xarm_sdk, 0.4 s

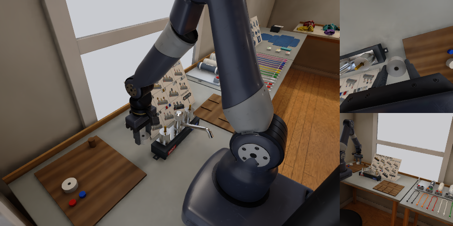R 420 31 151, 0 0 -100, 0 100 0, 48. Base. Camera 56 388 655, 45 -65 -61, -81 -59 3
arm.set_servo_cartesian([420.2, 31.5, 150.8, 179.8, 0.2, 179.8])
arm.set_gripper_position(371)
base.move(0.0, 0.0, 0.0)

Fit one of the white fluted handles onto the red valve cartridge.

arm.set_servo_cartesian([402.0, -53.7, 179.5, 180.2, 0.1, 179.8])
arm.set_gripper_position(298)
